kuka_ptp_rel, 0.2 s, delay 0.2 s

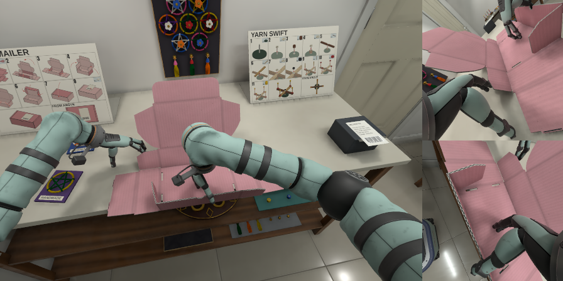R joints 71 20 -57 89 94 -120 84, 456 16 818, -39 -30 -87, 77 41 -48, 81, tips 13 -6 103, 18 88 105, 3 89 105. L joints 44 45 -15 79 103 -89 -19, 579 264 819, 2 -4 -100, -50 87 -4, 81, tips 13 10 103, 18 -89 104, 3 -90 105. Torso joints 196. Base. Head 0 35. Camera 173 0 1318, 70 0 -72, 0 -100 0

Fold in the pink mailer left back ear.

L: PTP_REL {A1 -3.74, A2 1.73, A3 1.26, A4 7.58, A5 -1.64, A6 0.95, A7 3.11}
